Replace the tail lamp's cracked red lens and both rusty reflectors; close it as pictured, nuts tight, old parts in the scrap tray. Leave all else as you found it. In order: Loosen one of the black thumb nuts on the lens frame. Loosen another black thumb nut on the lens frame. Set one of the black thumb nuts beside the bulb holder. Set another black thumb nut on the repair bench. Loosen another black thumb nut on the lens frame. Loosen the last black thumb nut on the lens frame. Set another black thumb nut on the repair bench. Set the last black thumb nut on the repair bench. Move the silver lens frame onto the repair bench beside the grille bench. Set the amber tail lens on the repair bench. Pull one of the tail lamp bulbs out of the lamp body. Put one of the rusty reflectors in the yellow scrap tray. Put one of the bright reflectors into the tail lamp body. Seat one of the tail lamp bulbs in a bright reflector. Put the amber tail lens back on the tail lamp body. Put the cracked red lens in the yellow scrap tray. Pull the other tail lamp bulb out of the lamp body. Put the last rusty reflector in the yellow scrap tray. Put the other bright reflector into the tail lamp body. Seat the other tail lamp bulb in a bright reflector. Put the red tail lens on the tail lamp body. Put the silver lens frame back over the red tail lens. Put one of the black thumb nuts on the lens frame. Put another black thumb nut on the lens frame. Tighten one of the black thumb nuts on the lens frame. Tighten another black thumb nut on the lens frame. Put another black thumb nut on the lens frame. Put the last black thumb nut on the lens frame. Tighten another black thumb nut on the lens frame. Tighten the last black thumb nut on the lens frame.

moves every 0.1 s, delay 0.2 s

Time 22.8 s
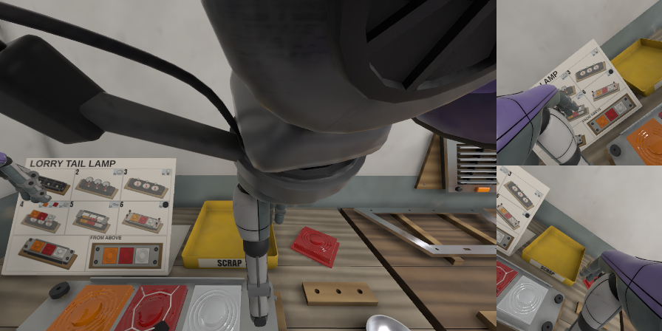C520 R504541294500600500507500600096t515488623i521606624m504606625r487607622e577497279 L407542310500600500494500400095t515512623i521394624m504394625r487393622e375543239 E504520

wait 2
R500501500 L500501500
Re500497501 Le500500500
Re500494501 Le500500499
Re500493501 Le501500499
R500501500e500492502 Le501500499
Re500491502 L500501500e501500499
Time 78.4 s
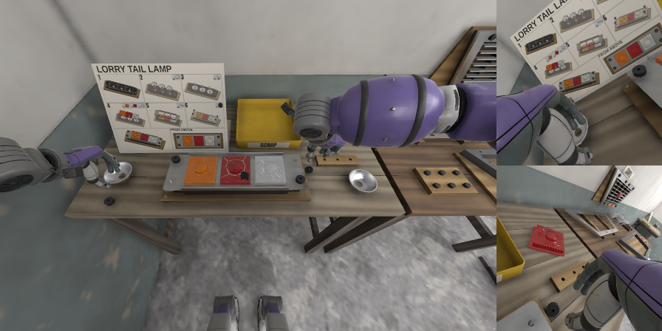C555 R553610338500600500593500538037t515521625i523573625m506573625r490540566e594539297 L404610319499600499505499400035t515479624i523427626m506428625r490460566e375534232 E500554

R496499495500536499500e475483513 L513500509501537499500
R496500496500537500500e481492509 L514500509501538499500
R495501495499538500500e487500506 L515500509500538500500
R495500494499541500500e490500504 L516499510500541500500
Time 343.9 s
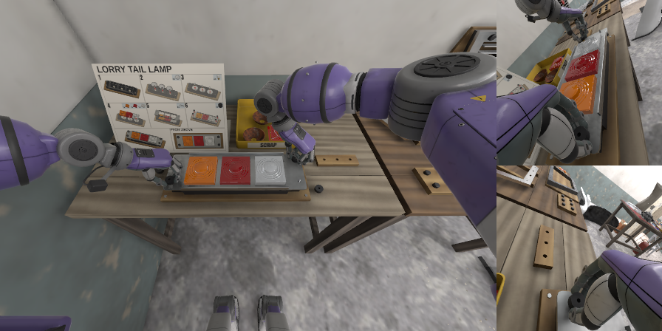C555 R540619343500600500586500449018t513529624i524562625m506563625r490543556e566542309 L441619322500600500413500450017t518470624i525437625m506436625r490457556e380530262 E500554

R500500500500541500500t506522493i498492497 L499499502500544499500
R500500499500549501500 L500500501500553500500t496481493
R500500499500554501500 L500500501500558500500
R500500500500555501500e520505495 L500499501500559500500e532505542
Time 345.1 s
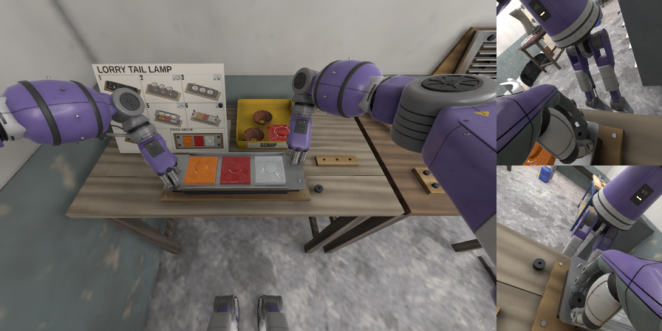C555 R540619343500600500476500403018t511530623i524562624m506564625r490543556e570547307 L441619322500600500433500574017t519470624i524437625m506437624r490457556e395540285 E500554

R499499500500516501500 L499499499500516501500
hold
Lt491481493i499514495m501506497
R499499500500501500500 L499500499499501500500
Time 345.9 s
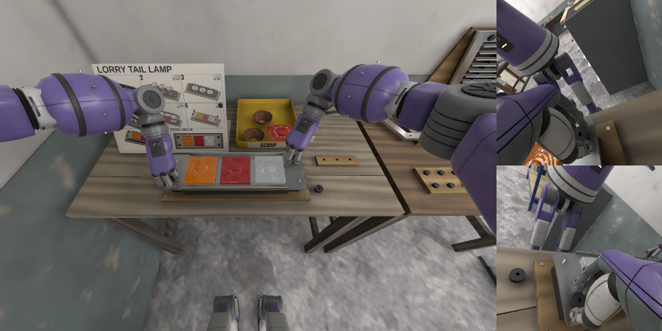C555 R540619343501600500432500427018t512530624i525562624m506565625r490543556e581547303 L441619322500600501478500597017t518470624i524436625m505438624r490457556e403540292 E500554

Rt501517494m499484494
Rt495510497i498494498
R498498505501501501500t494510497m499484494 L497500500499501500500t498481494
R498499505501515500500t493511497i499495499 L497500500500516500500
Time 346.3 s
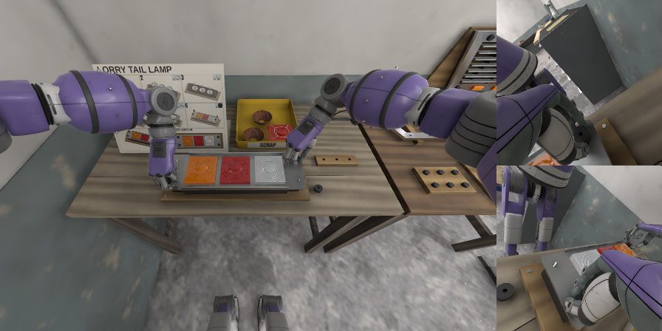C554 R540619342500600499417500444008t526538621i523558623m507564624r490543556e589547299 L441619323500600501500499600017t512470624i524436625m506439624r490457556e406540296 E500554

R498499505501535500500t493512496 L498500500500535500500e511494508
R498499506501533501500t493514496 L499500501500532500500
R499499506501516501500t493514495i499497499m498488495 L499500501500516501500t500479493i498512496m500505498
Rt494512496i499500500m498488495
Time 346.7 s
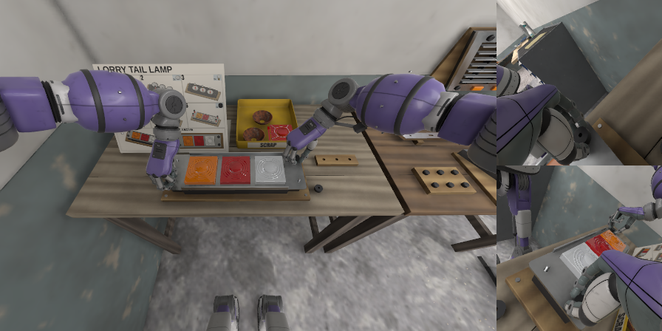C554 R540619342501600499406500465010t523535623i523557624m508564625r490543556e595546296 L441619323501600500524500597018t512471624i524437625m506439624r490457556e409539297 E500554

Rt495510497i500502501m498489496
Rt495508497m499490496 Lt502482494m501503499
R499500507501498500500t498504499i500500499m500496499 L497500502500498500500t501492498i500506498m500501499
R499500506501494500500t500501500i500499499m501500500 L497501502500494500500t500501500i501500500m500500499
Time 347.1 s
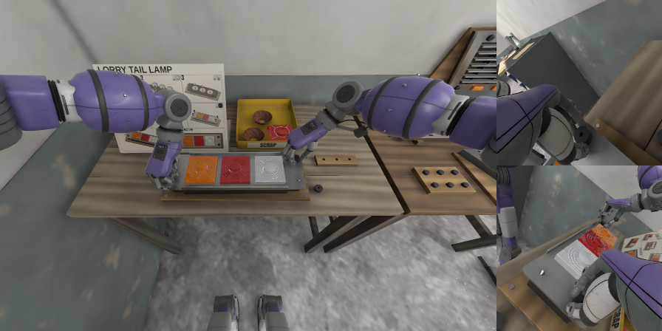C554 R540619342500600499402499479012t520534624i523557624m507565625r490543556e598546293 L441619322500600500537500593017t511470624i523437625m506440624r490457556e410538298 E500554

R499500506502493500500t500499500m500501500 L497501502500493500500i500499500m500499500
R499501505501494500500t499499500i499500500m500501500 L497500502500494500500t500502500i499498500m500498500
R499500504501496499500t497498500i499501500m499502500 L498500501500496500500t500502500i499498500m500498500
R499499504t497496500i499503500m500504500 L498499501t500504500i500496500m500497500
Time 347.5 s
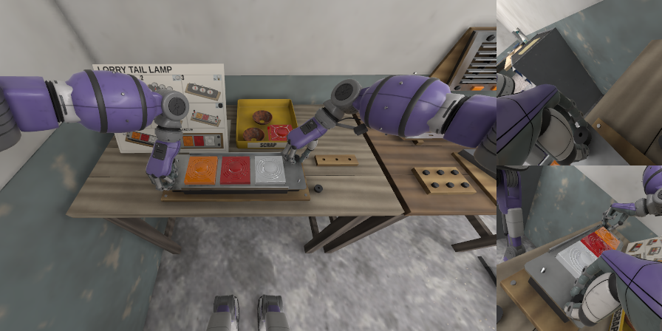C554 R540619343499600499404499472015t523533624i524559624m508567626r490543556e597546294 L441619322500600500530500595020t511472624i524435626m505438624r490457556e409539298 E500554

R499496504t494490500i500511500m499507499r500498504 L499496501t502507500i500493500m501492501r500502504
R500492503t492489500i500513500m499504499r500497506 L500493501t503505500m501490501r500501505
R501484501500497500500t492490500i500511501r500497507 L500484500500498500500i500497500m501493501r500501505
R502475499500495500500t497497500i500504501r500499506 L499473500500494500500t502500501m500498501r500501506
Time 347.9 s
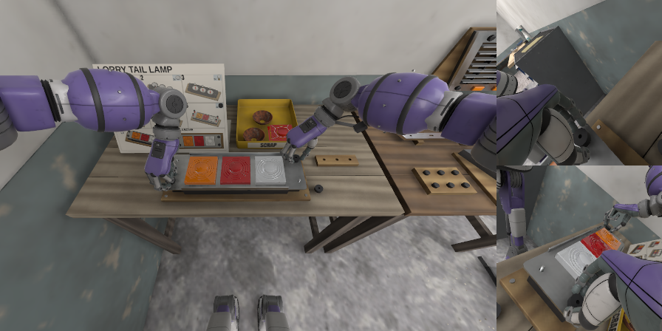C555 R540618343500600500405500470029t519525624i523567624m507572625r490541558e596546295 L441618322500600500528500596032t512478624i523430626m506432624r490458558e409538297 E500554

R503477496500485500500t500501500i500499500 L497476503500483500500e492488495
R506488493500472500500i500498500r500501503 L494489506500471500500m500501500e491496494
R508497493500466500500 L492498508499464500500t501500500e488503491
R508499493500464500500 L492500509499462500500r500500501e486504489
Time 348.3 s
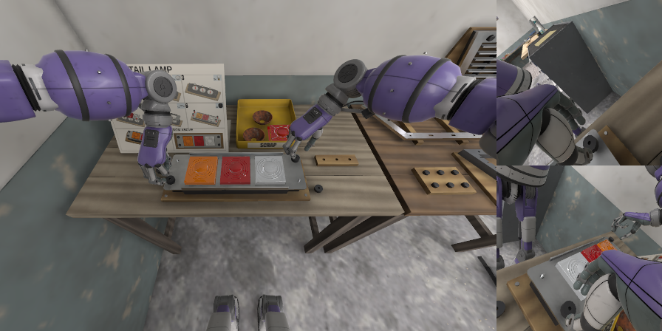C554 R541609343500600500409500459038t514520624i523573625m506572625r490540565e596542296 L440609323500600500516500599036t514479625i523428626m506427626r490460564e406534295 E500554

R509500491500462499500 L492500508500461500500e485503487
R509501491500462499500 L492500507500461500500e483502484
R509500492500462499500 L492499508501461500500e482501482
R508502491499463499500 L492501507500462500500e481502480
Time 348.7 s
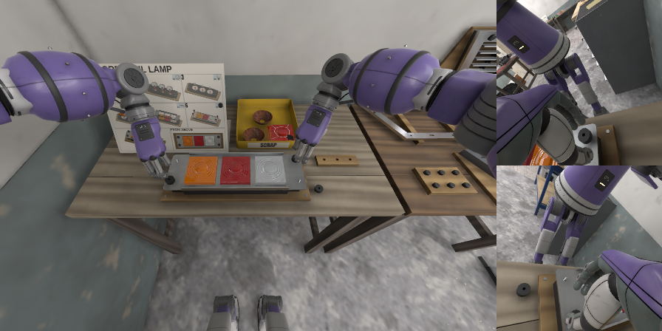C555 R544608339499600500442500418036t515521624i523572625m506572625r490540566e589542300 L437608326500600500461500592035t515479625i523428626m506428625r490460566e400535290 E500554

R508500492500463499500 L492499507500462500500e481500479
R509500492500463499500 L492500507500462500500e481499477
R508499492500464499500e496489503 L493499508501462500500e481498475
R509500491500463499500e497483503 L492500507501462500500e482498474
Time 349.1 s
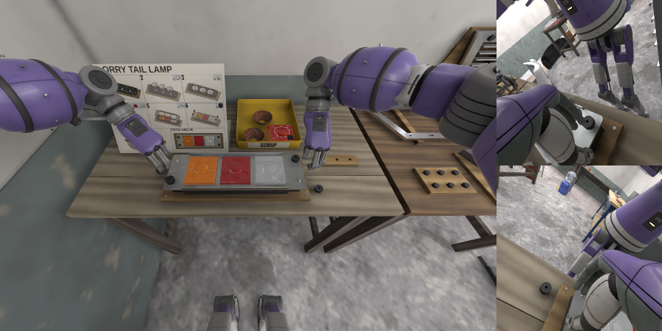C555 R548609335500600500495500400036t515521624i523572625m506572625r490540566e584541303 L433609329499600499416500554036t515479625i523428626m506428625r490460566e392536282 E500554

R509500492500463500500e500484501 L492500507500462499500e483498473
R508500492499464500500 L492500507500462499500e485497474
R509501491499463499500 L492500508500461500500
R509500492500464499500 L492499508501462500500
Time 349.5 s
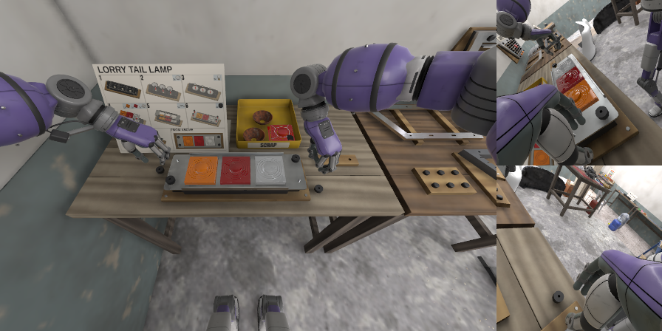C555 R552609332499600500555501416036t515521624i523572625m506572625r490540566e583535304 L429609333500600499400500492036t515479625i523428626m506428625r490460566e385535272 E500554

R509499492500464500500 L493500507501462500500
R508500491500464500500 L493500507500462500500
R508500492500466500500 L493500506500464500500
R508501493500468500500e513490491 L494500506500466500500
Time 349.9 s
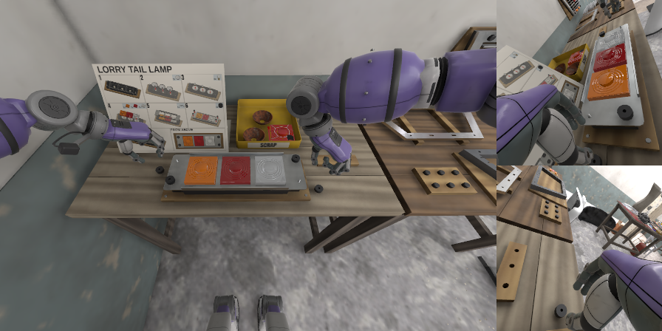C555 R556608328500600500591500458036t515521624i523572625m506572625r490540566e587531302 L426609337500600500421500438036t515479625i523428626m506428625r490460566e380533261 E500554

R506506494500472500500 L494500506500467500500e498506493
R505519495500477500500e509508494 L493500507500465501500e499511496
R504530496500485500500e506519497 L492506507500465501500
R502531498500492500500 L494518507501470500500
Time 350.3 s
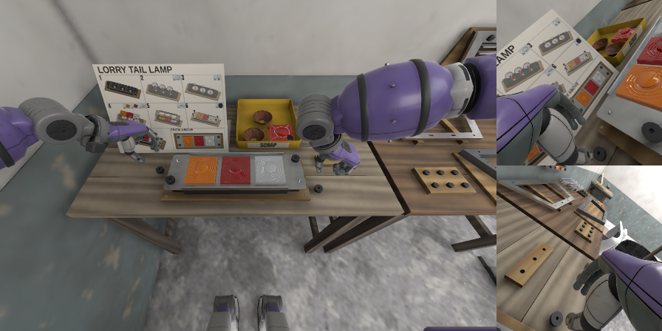C555 R559611325500600500600500503036t515521624i523572625m506572625r490540566e593528299 L423609340500600499462500407036t515479625i523428626m506428625r490460566e379534257 E500554

R500525500 L495529506501478500500
R499513500 L497533503500488500500
R500503500 L499526501
L500514499
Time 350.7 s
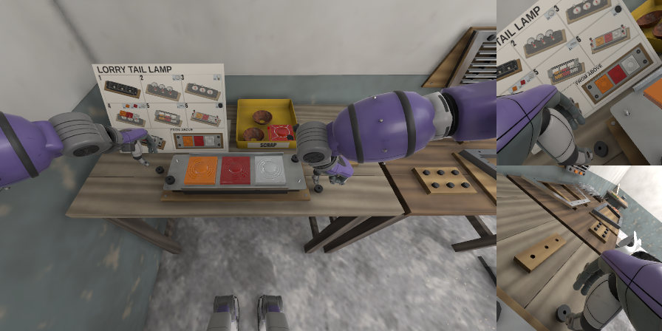C555 R560622324500600499599500514036t515521624i523572625m506572625r490540566e593535298 L421617342500600500500500400036t515479625i523428626m506428625r490460566e380538260 E500554

hold
hold
R499509499 L500509500
R498518498 L500517499
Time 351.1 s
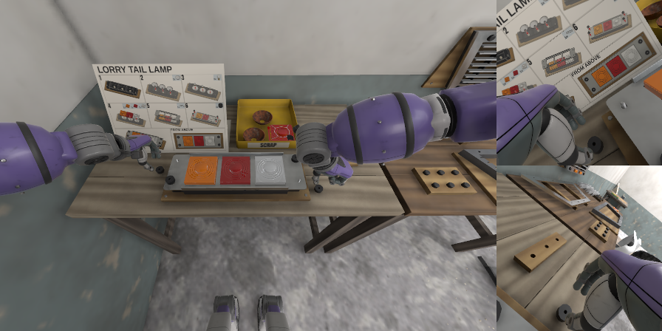C555 R560622324500600500599500514036t515521624i523572625m506572625r490540566e593536298 L421623342500600500501500400036t515479625i523428626m506428625r490460566e381540263 E500554

R499520498 L501520499
R499517499 L501518500
R500517499 L501516500
R500514500 L500513500
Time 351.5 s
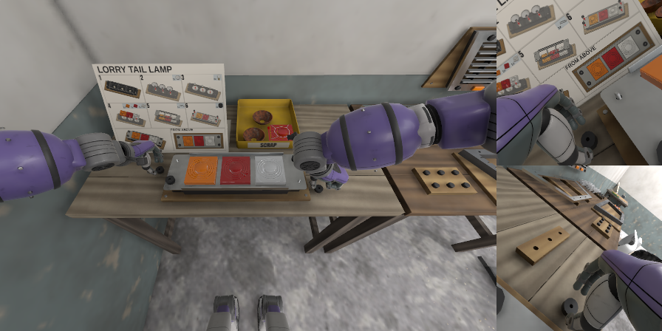C555 R559629323500600499599500514036t515521624i523572625m506572625r490540566e591539299 L421629342500600500501500400036t515479625i523428626m506428625r490460566e382543264 E500554

R500508499 L500509500
R500502500
Rt500499501
hold
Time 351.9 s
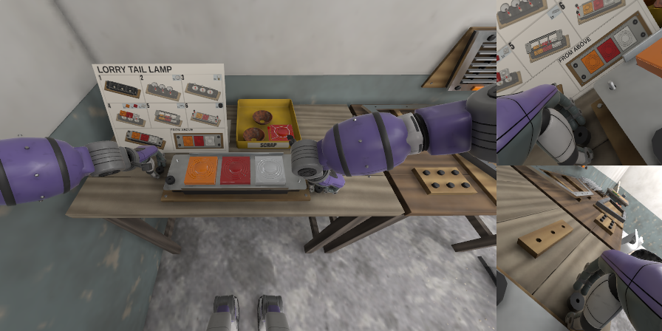C555 R559634323500600500599500514035t515522624i523572625m506572625r490540566e590543299 L421634342500600500501500400036t515479625i523428626m506428625r490460566e383546266 E500554

Rt500501500i500498500m500498500 Lt500496500i500503500m500503500
Rt500505500i500492500m500492500 Lt500491500i500506500m500508500
Ri500490500m500490500 Lt500494500m500505500
Rt500504500i500495500m500495500 Lt500495500i500506500m500505500
Rt500504500i500496500m500496500 Lt500499500i500501500m500501500
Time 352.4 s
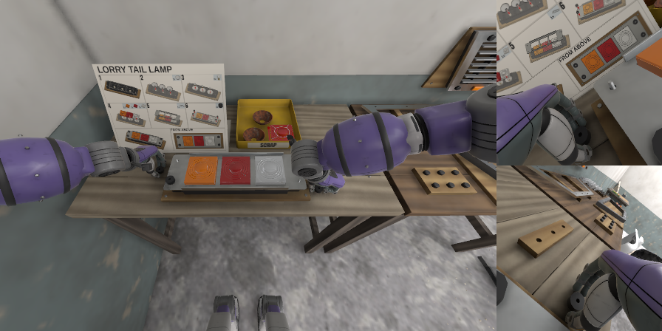C555 R559634323500600500599500514028t515524624i523568625m506568625r490540566e590543299 L421634342500600500501500400026t515474625i523432626m506433625r490460566e383546266 E500554

Rt500502500i500498500m500499500 Lt501491498i500504499m500504499r500500499
Rt501508498i500495499m500496499r500500498 Lt502482495i499508498m499508497r500500497
Rt501511497i499494498m500495498r500500497 Lt502477492i499511496m499510495
Rt501513496i499493497m500494497 Lt502479493r500500497
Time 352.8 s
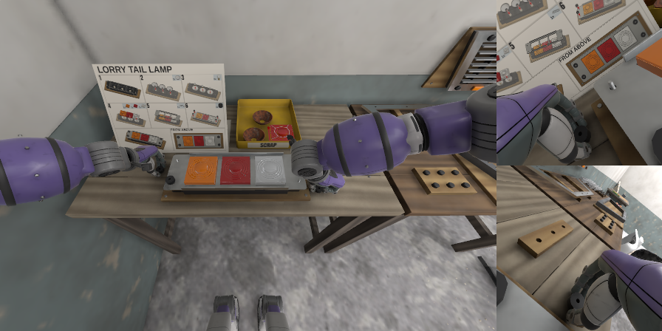C555 R559634323500600500599500514022t515527625i524564626m506563625r490540566e590543300 L421634342500600500501500400021t515471624i524434626m506435625r490460566e383546266 E500554

Rt501514496i499492497m500494497r500500497 Lt502479493i498513496m500511496r500500497
Rt501514496r500500497 Lt501486496i498510498m500506499
Rt501516496i499491498m499493498 Lr500500497
Rr500500497 L500499500i499510497r500499497
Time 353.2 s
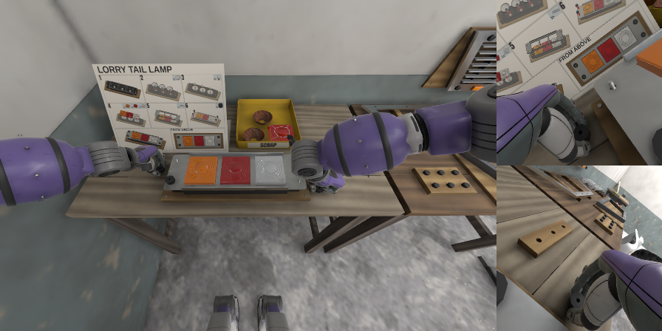C555 R559634323500600500599500514019t515528624i524563625m507562624r490541562e590543299 L421634342500600500501500400018t515469624i524435625m506437624r490460561e383546266 E500554

R500496500t501517495m499492497 L500495500
R500489500i498490497r500501497 L500489500r500499497
R500480500t502517495 L500481500e497489497
R500473500t502518495r500501498 L500473500
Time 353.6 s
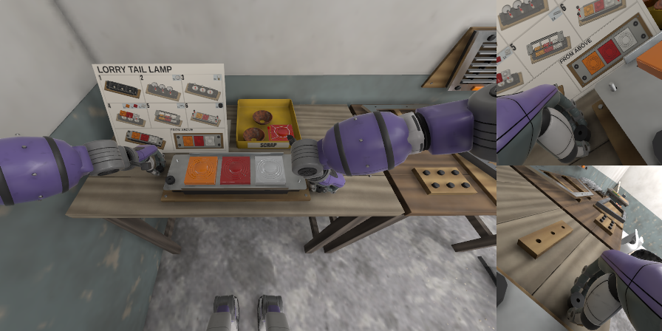C555 R559633323500600500599500514019t515529624i524563625m506562625r490541559e590542299 L421633341500600500501500400018t515470624i524435625m506437625r490459558e383545265 E500554

R500468500m500492497r500501498 L500468500r500499499
R500468499t502519494 L500468500
R500473500i498489497r500501499 L500473500
R500480500t502520493i498488496m500491496 L500480500
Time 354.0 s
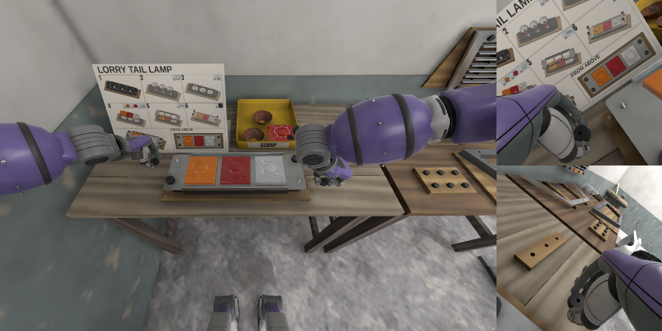C555 R559621323500600500599500514019t515529624i524563625m506562625r490542556e593536298 L421621342500600500501500400018t515470624i524435625m506437625r490458556e381540263 E500554

R500490500t502521493m500490496 L500489500
hold
hold
hold
